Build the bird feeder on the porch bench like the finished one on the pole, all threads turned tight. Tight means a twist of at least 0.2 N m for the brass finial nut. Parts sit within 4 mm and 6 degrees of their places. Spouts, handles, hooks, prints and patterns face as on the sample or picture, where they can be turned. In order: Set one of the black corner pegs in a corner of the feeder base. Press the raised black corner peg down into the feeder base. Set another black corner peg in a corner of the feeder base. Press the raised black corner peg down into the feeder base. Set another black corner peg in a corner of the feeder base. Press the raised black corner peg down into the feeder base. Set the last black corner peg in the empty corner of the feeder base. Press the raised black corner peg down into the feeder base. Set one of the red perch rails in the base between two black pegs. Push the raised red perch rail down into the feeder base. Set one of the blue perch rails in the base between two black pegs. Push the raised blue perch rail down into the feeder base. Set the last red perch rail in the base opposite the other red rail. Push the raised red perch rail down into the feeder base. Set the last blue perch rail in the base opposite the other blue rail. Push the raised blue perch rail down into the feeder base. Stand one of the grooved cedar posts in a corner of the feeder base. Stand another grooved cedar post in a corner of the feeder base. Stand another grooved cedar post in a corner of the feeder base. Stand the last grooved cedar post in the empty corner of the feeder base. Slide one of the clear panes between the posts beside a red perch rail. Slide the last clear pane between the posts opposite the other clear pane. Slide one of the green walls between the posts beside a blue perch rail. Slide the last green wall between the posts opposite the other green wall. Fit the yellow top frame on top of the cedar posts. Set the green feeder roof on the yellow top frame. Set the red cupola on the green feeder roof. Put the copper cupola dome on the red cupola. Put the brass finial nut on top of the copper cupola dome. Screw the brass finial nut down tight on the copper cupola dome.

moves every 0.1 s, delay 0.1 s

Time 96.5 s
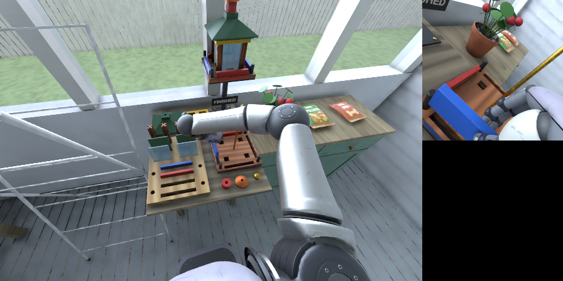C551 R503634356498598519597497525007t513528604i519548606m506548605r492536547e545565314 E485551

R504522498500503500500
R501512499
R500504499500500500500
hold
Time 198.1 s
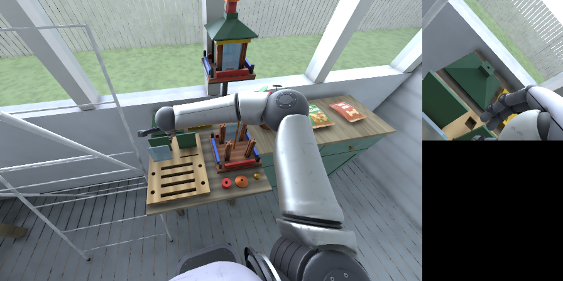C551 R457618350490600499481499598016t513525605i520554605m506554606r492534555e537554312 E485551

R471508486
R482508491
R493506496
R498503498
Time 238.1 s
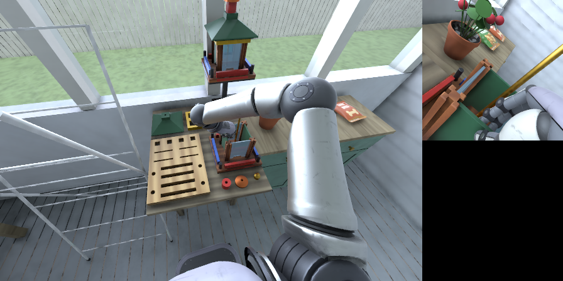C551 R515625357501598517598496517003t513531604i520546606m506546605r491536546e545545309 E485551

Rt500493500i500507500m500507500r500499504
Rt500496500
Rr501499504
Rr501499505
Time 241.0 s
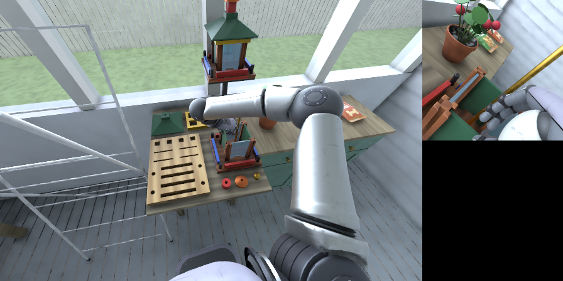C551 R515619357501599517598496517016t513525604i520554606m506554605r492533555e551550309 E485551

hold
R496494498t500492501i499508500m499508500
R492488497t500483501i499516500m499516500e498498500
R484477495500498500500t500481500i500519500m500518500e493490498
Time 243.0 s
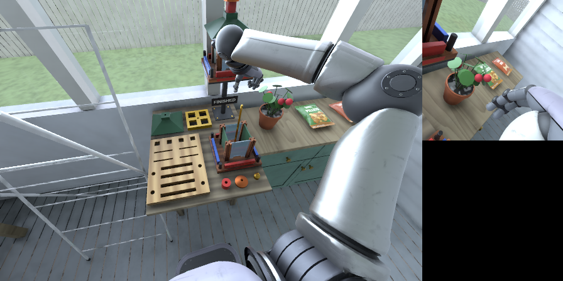C551 R529575370493597522593499536056t513505604i520574606m505573605r492533555e563534297 E485551

hold
B501501501
B505507505
B512518513
B519531523
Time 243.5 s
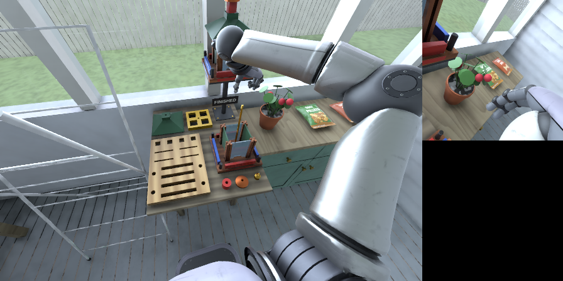C551 R529575370493597522593499536056t513505604i520574606m505573605r492533555e562534297 E485551

B526541531
B530548535
B531550536
R501500500 B529547535
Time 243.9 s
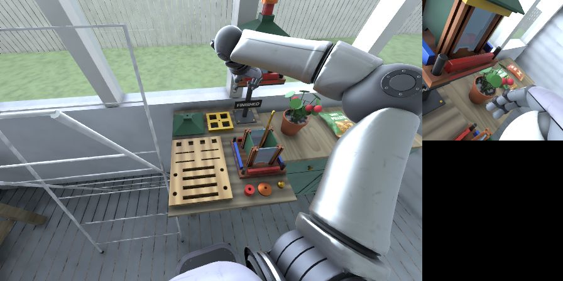C551 R529575369493597522593498536056t513505604i520574606m505573605r492533555e562534297 E485551

R502499498501500500500 B525540530
B519530523
B511518514
hold
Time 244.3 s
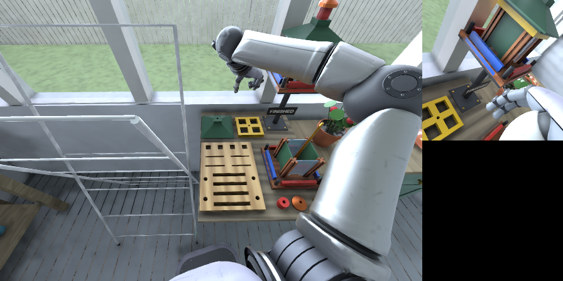C551 R530576369494597522593498536056t513505604i520574606m505573605r492533555e565534296 E485551

hold
hold
hold
hold
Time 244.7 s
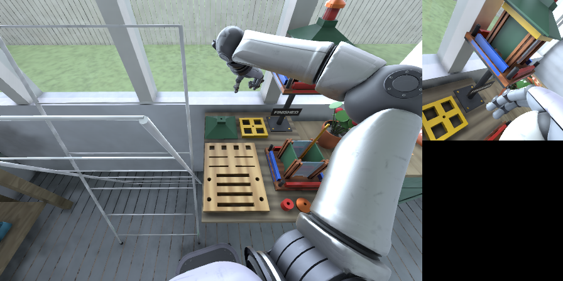C551 R529575370493597522593498536056t513505604i520574606m505573605r492533555e563534297 E485551

hold
hold
hold
R501493499
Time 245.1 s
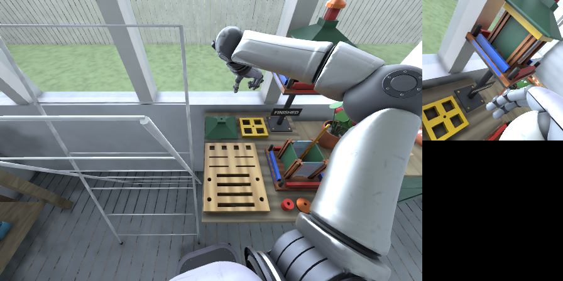C551 R529576370493597522593498536056t513505604i520574606m505573605r492533555e563534297 E485551

R504486501
R514479505500499500500
R527475509501498500500
R540474513501497501500
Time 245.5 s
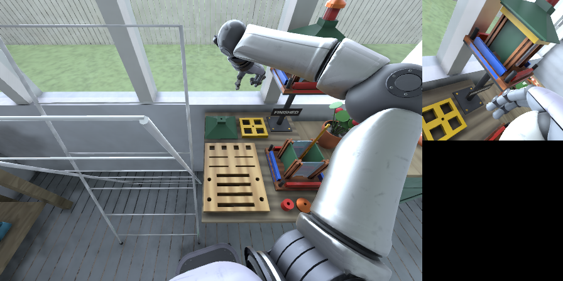C551 R531572370493597522593498537056t513505604i520574606m505573605r492533555e564533296 E485551

R547475515502496501500e521505491
R547479516502495501500e520507493
R541483515502495501500e516507495
R530488512501496500500
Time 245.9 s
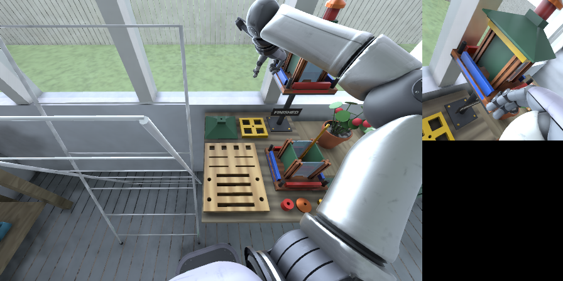C551 R546564376491597523591499541056t513505604i520574606m505573605r492533555e570534293 E485551

R518492509501497500500
R500498504501498500500
R483504500501497501500
R467513497501496501500
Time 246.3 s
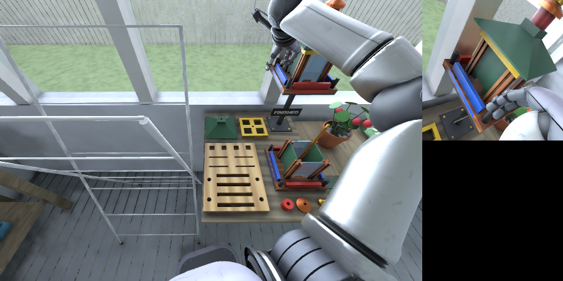C551 R554561380489596524589499545056t513505604i520574606m505573605r492533555e572535292 E485551

R458522496502495501500
R460532500502495501500e495507508
R469540505501494501500e497512510
R487546513501494502500e502518511
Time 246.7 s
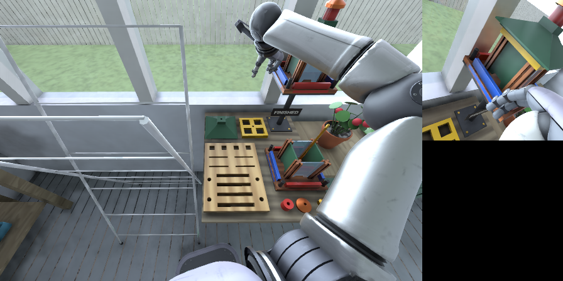C551 R542568380487596525587499550056t513505604i520574606m505573605r492533555e570536294 E485551

R504550519502494502500
R517552522502494502500
R524552523502493501500
R526552522502493501500
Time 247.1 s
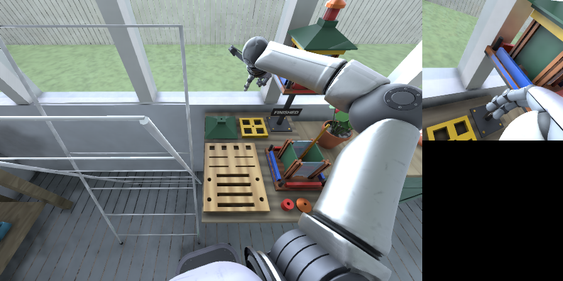C551 R541585386483595525583500556056t513505604i520574606m505573605r492533555e571542297 E485551

R526552520502493502500
R525554517502494502500e509527505
R522555515502494502500e507529506
R520558513502494501500
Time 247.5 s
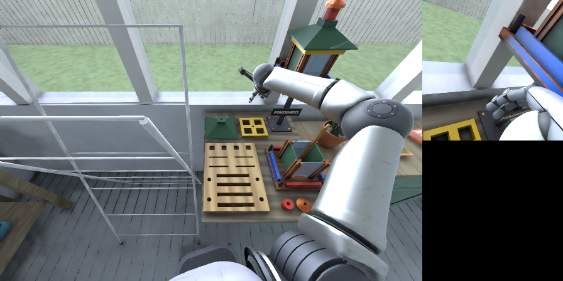C551 R550604393479594525578501563056t513505604i520574606m505573605r492533555e574551300 E485551

R516558511503493501500
R512558508503494501500
R509555505502495501500
R505548503501496501500
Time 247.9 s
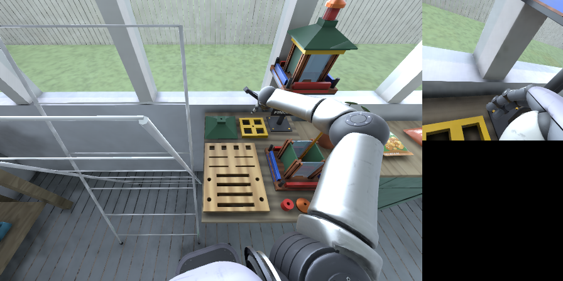C551 R556625398475593526573500569056t513505604i520574606m505573605r492533555e575561302 E485551

R503539501
R501530500
R501523499
R500514499501500500500
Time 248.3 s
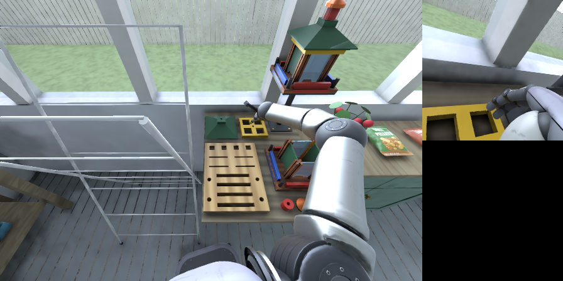C551 R558641399473593526570500571056t513505604i520574606m505573605r492533555e572567305 E485551

hold
hold
hold
hold
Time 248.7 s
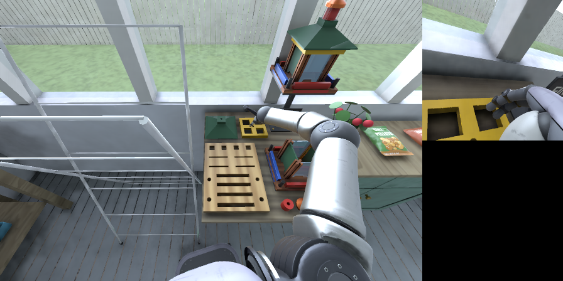C551 R558645399473593526570500571056t513505604i520574606m505573605r492533555e571569306 E485551

hold
hold
R500498500
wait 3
R499504499
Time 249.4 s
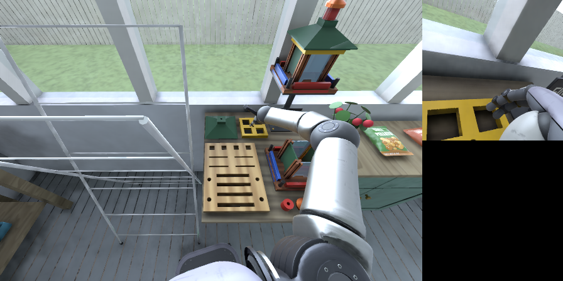C551 R558645399473593526570500571056t513505604i520574606m505573605r492533555e571569306 E485551

R499510499
R499517499e496512503
R499521499500499500500e494515504
R500519500e495514502
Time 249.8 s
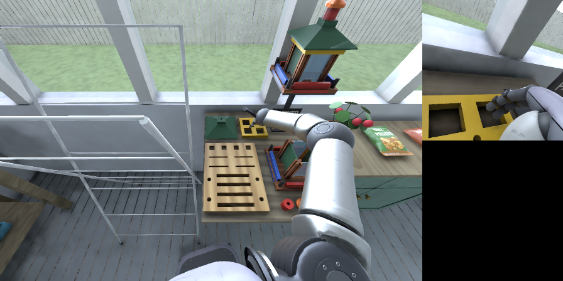C551 R558649399473593526570500571056t513505604i520574606m505573605r492533555e570571306 E485551

R500515499
R500508499
hold
hold
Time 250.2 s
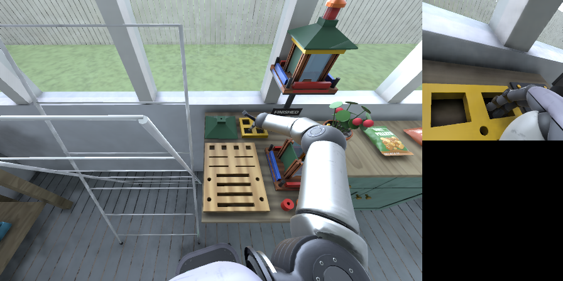C551 R558654399473593526569500572056t513505604i520574606m505573605r492533555e568575307 E485551

Rt500506500i500497500m500496500
Ri500496500m500495500
Rt500506500m500495500
Rt500505500i500496500m500495500
Ri500495500m500495500
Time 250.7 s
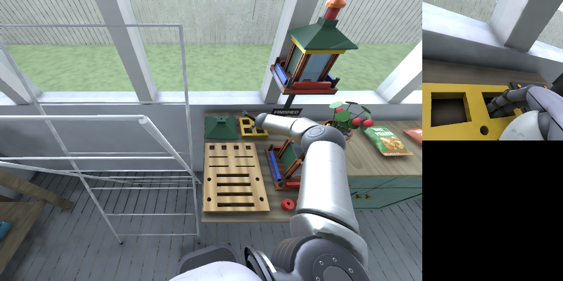C551 R558654399473593526569500572047t513510604i520570606m505569605r492533555e568575307 E485551

Rt500499500m500498500
Rt500503500i500499500
Rt500513498i499496499m500495498r500501498
Rt501522496i499492499m500491497r500500497
Rt502523495i499489498m500489497
R499498499t502523495i499488498m499488497r500500498
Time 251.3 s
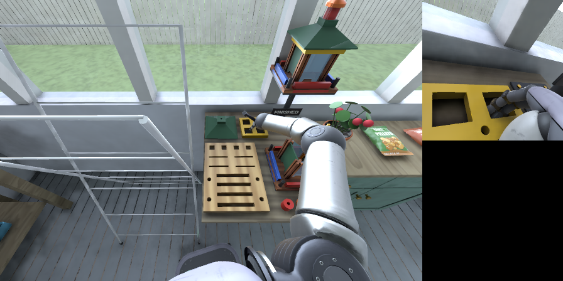C551 R558654399473593526569500572040t512514604i519567605m506566605r492534554e568575307 E485551

R499492499i500487498m499487497r500500498
R499485498t502518497i500490499m499489498r500500498
R498473492t502515497i501492499m499491498r500500498
R497463484r500500498
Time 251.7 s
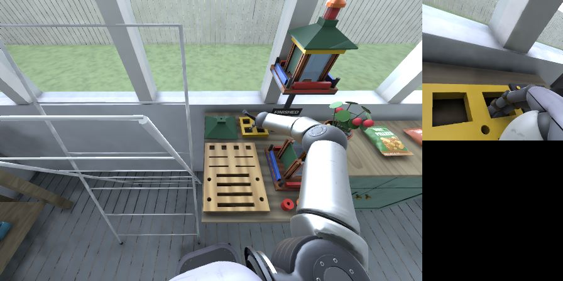C551 R558652399473593526569500572038t512514604i519566605m506565605r492534551e569574307 E485551

R495456473t502518496i500492499m499490497r500500498
R493454463t502521496i500490499m499489497r500501498
R491455456t502523495i500489499m499488497
R491457452r500501499e539490462
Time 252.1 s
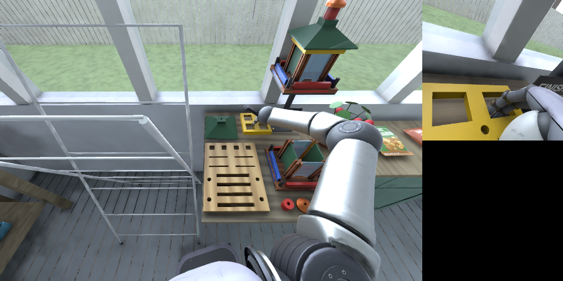C551 R557638392473593527569500572039t513514604i519566605m506565605r492534549e578564300 E485551

R492457451499500500500r500501499
R493457452i500489498
R494456453
R495456454
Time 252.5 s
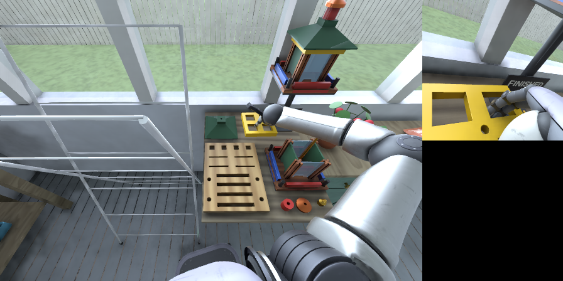C551 R554623375473593526570500572038t513515604i519566605m506565606r492535547e592562287 E485551

R498454456
R501452458
R506449461
R511449464
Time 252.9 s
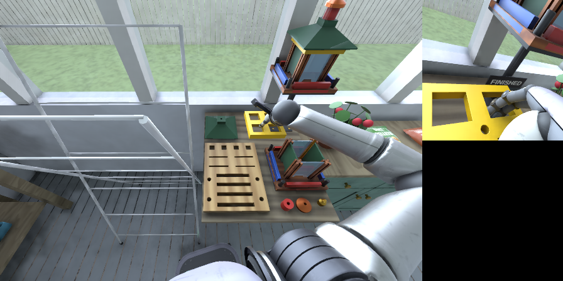C551 R554607360473593526570500572038t513515604i519566605m506565606r492536547e600568274 E485551

R519449468
R526451471
R534454475
R541458478e504515484
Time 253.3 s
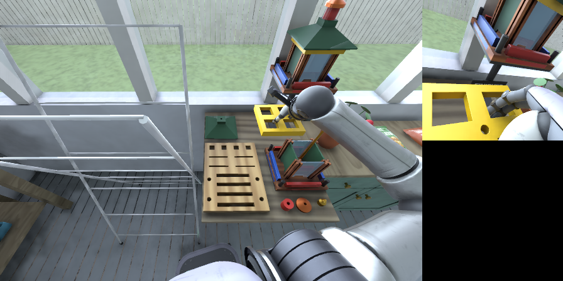C551 R560589348473593526570500572038t513515604i519566605m506565606r492536547e603576267 E485551

R548464480
R552471482
R553481484500501500500e502514483
R551492486
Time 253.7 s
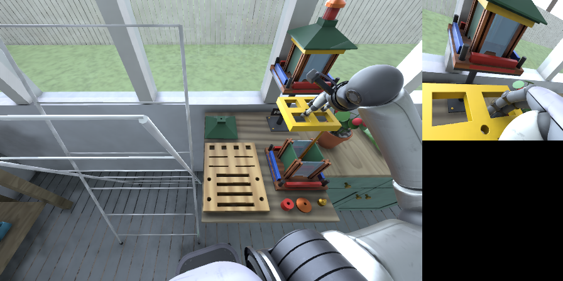C551 R576576341473593526569500572038t513515604i519566605m506565606r492536547e604582261 E485551

R541506489
R529516492
R515520496
R506518499i501490499m498487496r500501499
